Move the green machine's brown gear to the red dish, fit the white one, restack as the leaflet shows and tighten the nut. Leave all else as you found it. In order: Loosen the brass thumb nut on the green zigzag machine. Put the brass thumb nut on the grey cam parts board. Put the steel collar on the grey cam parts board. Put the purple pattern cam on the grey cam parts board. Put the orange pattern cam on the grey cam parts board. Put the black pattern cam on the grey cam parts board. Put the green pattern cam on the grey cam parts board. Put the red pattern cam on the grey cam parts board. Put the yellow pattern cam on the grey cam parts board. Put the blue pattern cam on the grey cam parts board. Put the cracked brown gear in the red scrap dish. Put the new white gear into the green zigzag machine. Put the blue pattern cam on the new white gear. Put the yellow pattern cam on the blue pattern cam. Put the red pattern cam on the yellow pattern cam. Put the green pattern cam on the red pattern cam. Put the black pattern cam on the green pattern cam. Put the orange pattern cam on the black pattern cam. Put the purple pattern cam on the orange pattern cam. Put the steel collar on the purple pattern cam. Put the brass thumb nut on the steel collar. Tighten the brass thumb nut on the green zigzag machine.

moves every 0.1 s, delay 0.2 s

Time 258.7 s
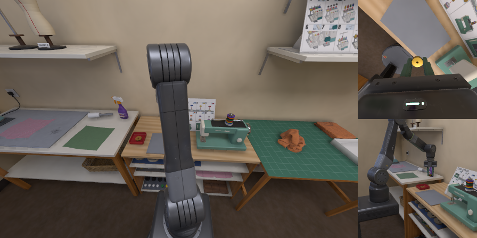C538 R500638401499600500561500579028e499523328

R540489505500481499500
R540489505500481499500
R540488506500481500500
R540488506500481500500
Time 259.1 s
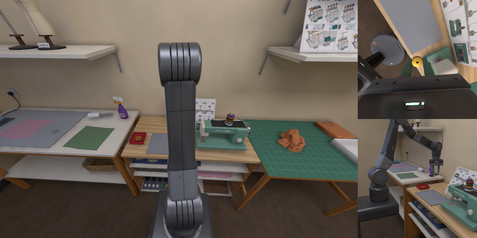C538 R517633404500600500536500593028e505522328

R540489506500481500500
R539489506500481499500
R539489505500481499500
R539489505500481500500
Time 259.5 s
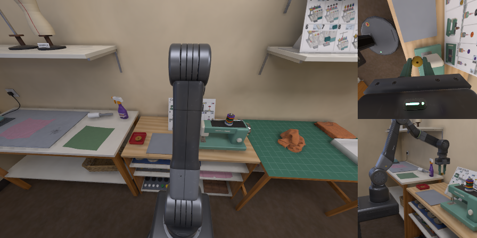C538 R532629407499600500512500599028e510523330

R540489506501482500500
R540489506501482500500
R540488505500481499500
R539488505500481499500
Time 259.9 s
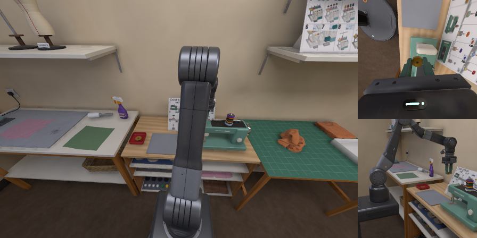C538 R549624410500600500484500599028e516525332

R539489505500481500500
R540489506500481500500
R540490506500481500500
R539492506500481500500
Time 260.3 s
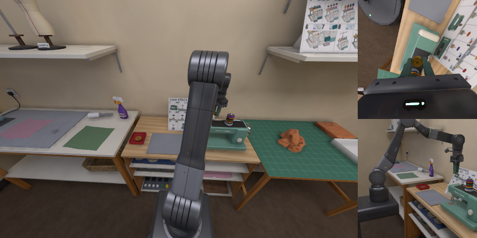C538 R568619413500600500454500589028e525529337

R540493506501482499500
R539495506501482499500
R533497504500484500500
R526500503500488500500
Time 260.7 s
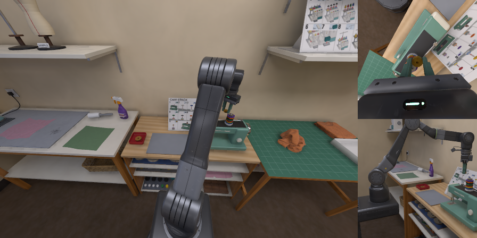C538 R584616416500600500434500575028e532533341

R516504502500493499500
R507508501500497499500
R501506500
hold
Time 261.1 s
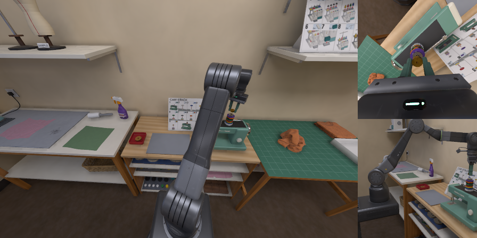C538 R594618417500600500423500564028e538538345

R499499498
hold
hold
hold
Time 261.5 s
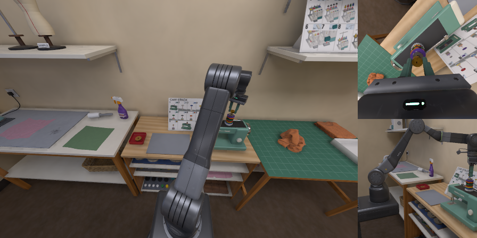C538 R594619417500600500423500563028e539539346

R498499499
R497498499
hold
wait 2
R499502500
